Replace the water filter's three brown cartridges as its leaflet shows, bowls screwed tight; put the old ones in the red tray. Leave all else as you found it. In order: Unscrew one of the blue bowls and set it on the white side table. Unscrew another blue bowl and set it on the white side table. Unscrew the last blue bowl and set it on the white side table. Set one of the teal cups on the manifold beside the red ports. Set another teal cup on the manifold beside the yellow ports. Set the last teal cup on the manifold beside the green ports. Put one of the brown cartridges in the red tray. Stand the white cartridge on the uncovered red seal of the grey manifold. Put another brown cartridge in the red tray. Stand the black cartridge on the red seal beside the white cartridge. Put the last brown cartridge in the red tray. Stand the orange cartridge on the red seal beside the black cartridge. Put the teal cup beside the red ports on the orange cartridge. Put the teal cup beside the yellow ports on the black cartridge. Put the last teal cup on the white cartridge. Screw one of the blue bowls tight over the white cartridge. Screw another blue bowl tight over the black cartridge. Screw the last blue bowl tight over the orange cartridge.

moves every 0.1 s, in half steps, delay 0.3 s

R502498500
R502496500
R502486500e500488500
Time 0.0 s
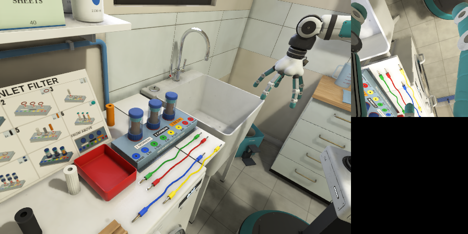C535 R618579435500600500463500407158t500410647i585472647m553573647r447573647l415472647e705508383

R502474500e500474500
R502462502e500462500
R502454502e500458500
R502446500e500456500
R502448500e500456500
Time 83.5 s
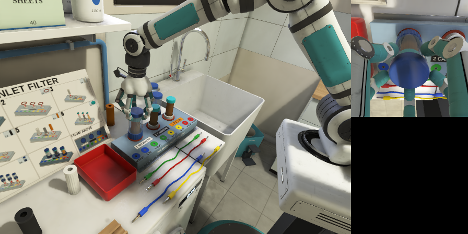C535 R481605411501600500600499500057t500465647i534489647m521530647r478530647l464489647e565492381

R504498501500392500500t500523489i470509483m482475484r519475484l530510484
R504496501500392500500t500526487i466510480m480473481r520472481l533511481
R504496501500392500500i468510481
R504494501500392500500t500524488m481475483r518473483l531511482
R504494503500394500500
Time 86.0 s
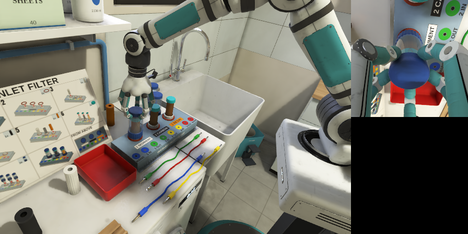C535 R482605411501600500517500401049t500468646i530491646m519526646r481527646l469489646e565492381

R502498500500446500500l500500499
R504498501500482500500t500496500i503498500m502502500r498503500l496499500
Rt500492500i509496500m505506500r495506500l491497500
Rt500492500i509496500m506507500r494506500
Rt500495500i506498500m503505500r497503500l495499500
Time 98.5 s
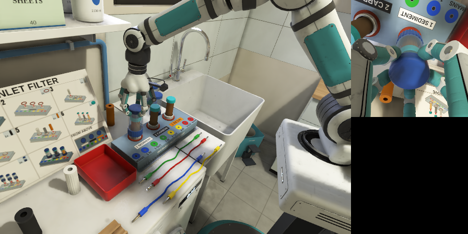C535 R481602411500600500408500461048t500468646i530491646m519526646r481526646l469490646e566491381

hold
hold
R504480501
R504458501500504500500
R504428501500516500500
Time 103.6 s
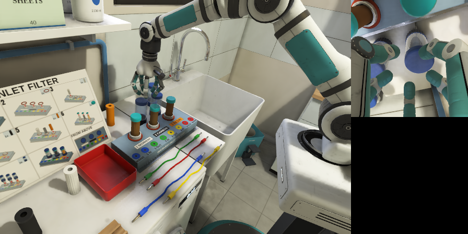C535 R490604451500600500405500531050t500466645i531490645m519527645r481526645l468490645e567499399

R565496501498480498500
R536496501498488498500
hold
hold
hold
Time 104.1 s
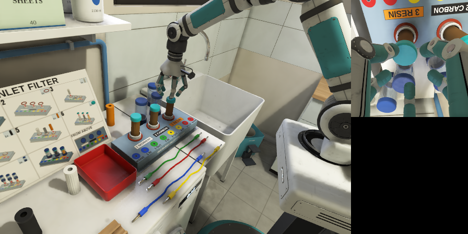C535 R513602452499600500401499511055t500464647i534489647m521529647r479529647l466489647e580487396

R502516498t500502500i498501500m499499500r501498500l502500500
R502532498t500505500i494502500m497496500r503495500l505502500
R500538500t500508500i491503500m495493500r505493500l508503500
R500532500502498500500t500510500i489503500m493491500r507491500l510503500
R502518498t500505500i494502500m496496500r504495500l505501500
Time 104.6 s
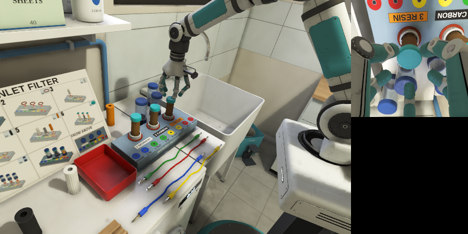C535 R514603452500600500400500509055t500464647i534489647m521529647r479529647l466489647e581487396

R502504498500500500500i499500499m496496500r501499499l506502500
Rt500507496i489504494m494492495r507491494l510503495
Rt500514493i479507489m488483489r513482489l520506489
Rt500520489i472509483m484477483r517476483l526509483
Rt500518490i473509484r517477484
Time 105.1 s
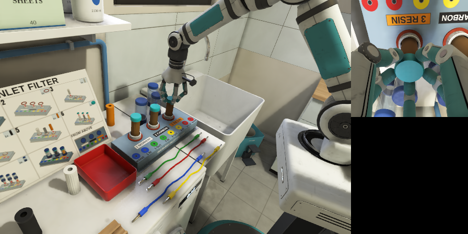C535 R514609452500600500400500509039t500472647i526491648m516522647r484522648l474491648e578489398

R504498499t500518491m484479485r517478485l525509485
R515498497
R524496494m483479485l525508486
R519490496
R513486498
R511476498
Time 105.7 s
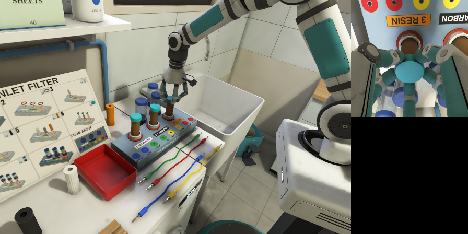C535 R515610452500600500400500509036t500474646i525492646m516520646r485521646l476492646e579489398

R511466498
R515460497
R521464496m484477484r518477483l525507485
R542478492
R568492487
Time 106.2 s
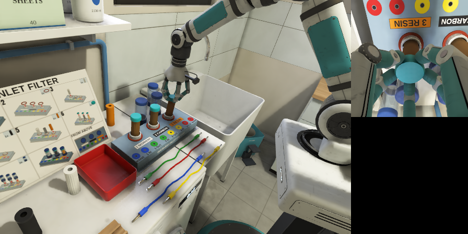C535 R517606451500600500400500509036t500475645i524493646m515522647r484521647l475493646e582486396

R581512483
R578526485
R555530489
R532526494
R513516498
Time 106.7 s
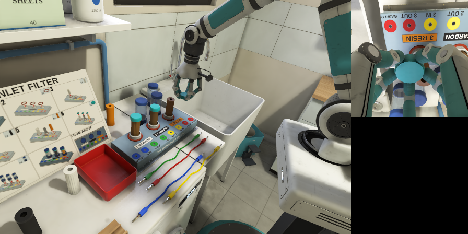C535 R530602449500600500400500509036t500475646i524493646m516521646r484521647l475492646e590479392

R506506499
hold
hold
hold
Ri474508485m483478484r518478484l525508485
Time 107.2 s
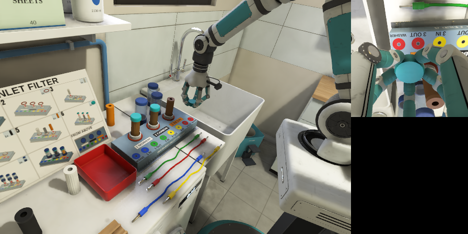C535 R538608447500600500400500509036t500475646i524492646m516521646r484521647l475492646e592479392

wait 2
R502498498
R502500498
R502516498
R502538500
R502560500
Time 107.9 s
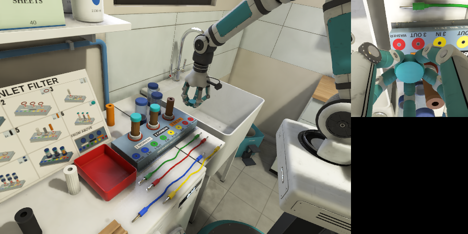C535 R538608447500600500400500509036t500475646i524492646m516521646r485521647l475493646e592479392

R502574500
R502576498
R502566498
R502546498
R502528500t500513494i480507490m486483489r515483489l519506490
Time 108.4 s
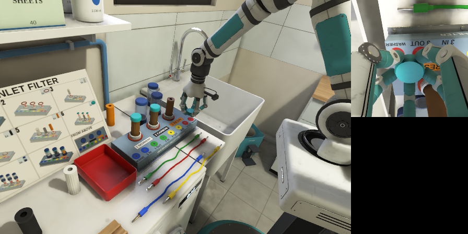C535 R538622447500600500400500509036t500475646i524492646m516521646r485521647l475493646e587483397

R502512500t500504498i493502497m495494497r505494497l507502497
Rt500499500i500500499m500501500r499500500l499500500
Ri500500499
Ri500500499m500501500r500501500
Rt500500499r500501500l500500499
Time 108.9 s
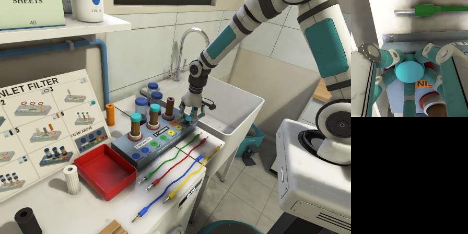C535 R538632447500600500400500509037t500474646i525492647m516521647r484522647l475492646e582489402

Rt500497500i502499500m502502500r499502500l498499500
Rt500494500i506498500m503505499r496505499l494498500
Rt500493500i506498500r496506499
Rt500497500i504499500m502503500r498504500
Rr499501500l499499500
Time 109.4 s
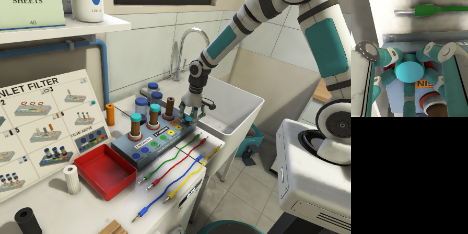C535 R538632447500600500400500509041t500472646i527491646m517523647r483523647l473492646e582489402

hold
Rr500499500
Rt500500501
hold
R502494498t500497500i502499500m501501500r499502500l498499500
R502476498
R500454498t500498500
R498428500500496500500l499500500
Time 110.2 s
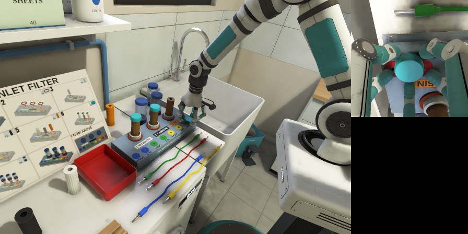C535 R538632447500600500400500509052t500467647i532490646m520528647r480527646l468490647e582489402

R495410497500494500500
R481404492500492500500
R462412484500492500500
R440432476500492500500
R422454470500492500500
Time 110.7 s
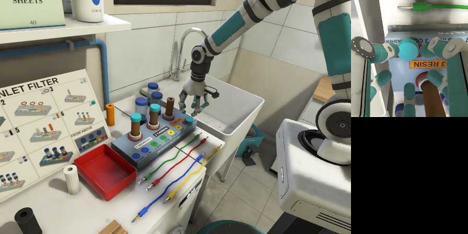C535 R538618447500600500400500506056t500464647i534489646m521529647r479529646l466489647e588482396

R413476464500492500500
R409492464500492500500
R409498464500492500500
R411498464500490502500
R425498469500490502500
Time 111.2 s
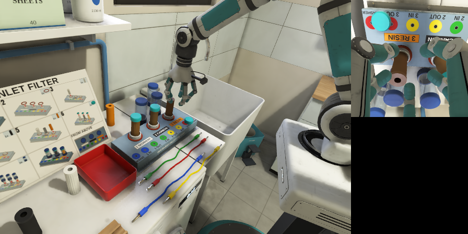C535 R518602439500600501400500498056t500464647i534489646m521529647r479529646l466489647e586480389

R445498477500492502500
R472498488
hold
hold
hold
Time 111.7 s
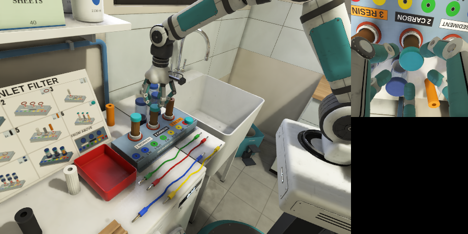C535 R498602431500600501400500490056t500464647i534489646m521529647r479529646l466489647e575486388

hold
hold
R502516500t500504500i497501500m498497500r502498500l503501500
R502534502498500500500t500506500i494502500m496495500r504495500l506502500
R502540502t500509500i491503500m495493500r505492500l509503500
R502532502t500507500i490503500m494492500r506491500l510503500
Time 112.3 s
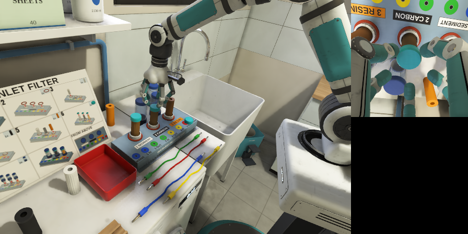C535 R498602431500600501400500490056t500464647i534489646m521529647r479529646l466489647e574487388

R502516500t500505500i496501500m497496500r503496500l505502500
Rt500501500i499500500m499499500r501500500l501500500
Rt500508496i490503495m493491495r506492495l510503495
Rt500515492i480506489m487483488r512483489l520506488
Rt500520490i474508485m483477484r516478485l527508484
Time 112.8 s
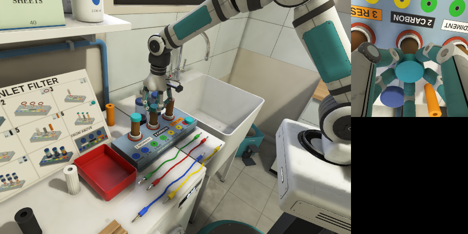C535 R498610432500600500400500491039t500472647i526492647m516522648r484522647l474492647e571490390

Rt500519490m484478485r515479486l526508485
R504498499
R515498499
R523496496
R521490498
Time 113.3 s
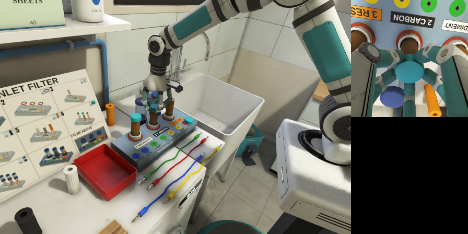C535 R498610431500600500400500490036t500474646i525492646m515521646r485521646l475492646e571490390

R513486498
R510476500
R510466500m485477484r515477485l526505485
R516460499
R523466498
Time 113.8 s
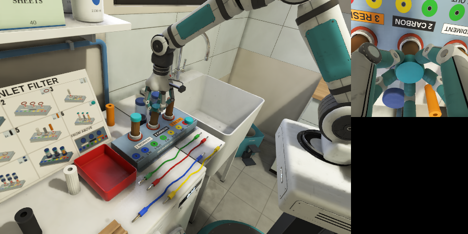C535 R500609431500600500400500490036t500475646i524493646m515522646r485522646l475493646e573488389

R544478494
R569492491
R584510488
R584526488
R561532492500500498500
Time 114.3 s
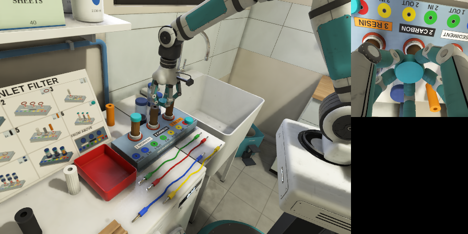C535 R508601430500600500400500490036t500474646i524492646m515521646r484521646l475492646e579483386

R533526496
R515514499
R506504499
hold
hold
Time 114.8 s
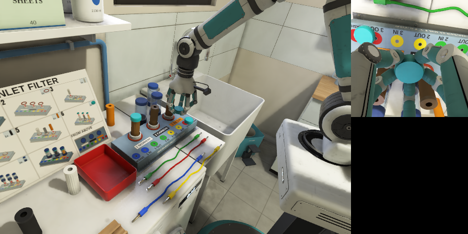C535 R523608428500600500400500490036t500474646i524492646m515521646r484521646l475492646e587478385

hold
hold
hold
hold
hold
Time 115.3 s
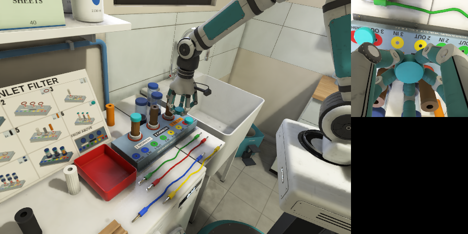C535 R523608428501600500400501490036t500474646i524492646m515521646r484521646l475492646e587478385

R502518500
R502538500
R502562500i476507487m485479486r514478486
R502574500
R504576499500500502500
R504566499
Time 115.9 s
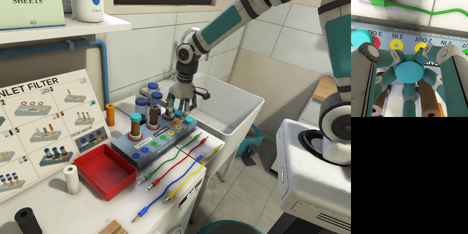C535 R523613428501600500400501490036t500474646i524492646m515521646r484521646l475492646e585480386

R502546500
R502528500t500514494i482505491m489483490r512483490l520505490
R502512500t500505498i493502497m496494497r504494497l507502497
Rt500500499i500499500m500501500r500501500l499500500
Rt500500499i501500500
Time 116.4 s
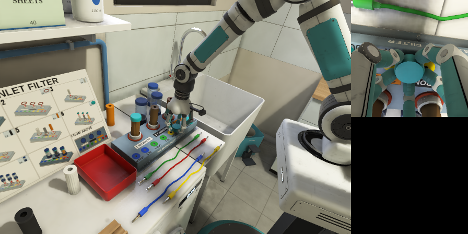C535 R523631428500600500400500490036t500474646i524492646m515521646r484521646l475492646e576488392

Rt500500499m500501500r500501500
Rt500499500l500500499
Rt500497500i502499500m502502500r498502500l498499500
Rt500494501i506498500m504505500r497504500l495498500
Rt500495500i506498500r497504500l495498500
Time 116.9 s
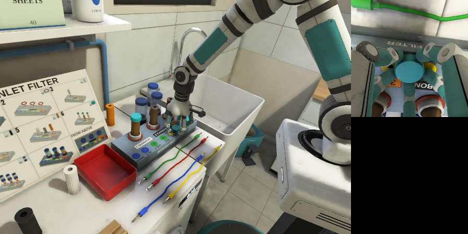C535 R523632428500600500400500490040t500472646i526492646m516523647r483523646l473492646e575489393

Rt500497500m503503500
Ri502499500
hold
hold
R502476500t500498500i502499500m501501500r499502500l498499500
R500450498
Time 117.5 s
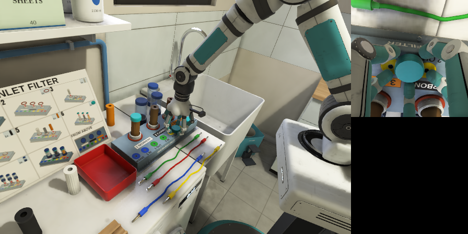C535 R523632428500600500400500490052t500466646i532490646m520528647r480527646l468489646e575489393

R496422497500496500500m501501500
R493408495500494500500
R475406491500492500500
R458418484500492500500
R440442476500492500500
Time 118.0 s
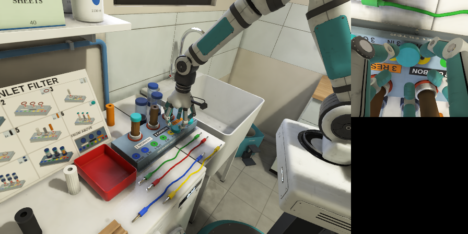C535 R523622428500600500401500489055t500464646i534489646m521529647r479529647l466489646e580484390

R427464469500492500500
R415480465500492500500
R410488462498492500500
R408492461498492500500
R409494464500492502500
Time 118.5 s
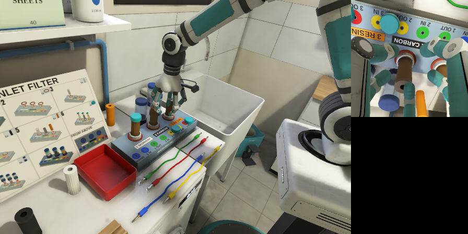C535 R507603422500600500402500481055t500464646i534489646m521529647r479529647l466489646e581481383

R423494468500492502500
R442494476500494502500
R470496488500496502500
R493498496
hold
